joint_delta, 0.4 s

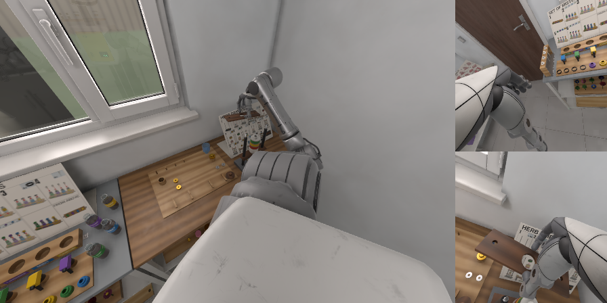R joints -20 50 58 114 56 -94 24, 298 -749 362, 11 14 -98, 74 -67 -2, 29, tips 14 19 123, 17 79 124, 7 48 68, -11 46 61. L joints -3 56 28 134 61 -96 22, 451 510 372, 0 0 -100, -100 0 0, 104, tips 9 10 133, 25 -112 135, 6 -113 135, -11 -113 131. Torso joints 812. Base. Head -66 44. Camera 85 -75 774, 29 -66 -70, -91 -40 0

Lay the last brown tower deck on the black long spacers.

R440477601444611500326485t501512498i501488496m500500501r500500500 L501500498499499500500500 B500500500
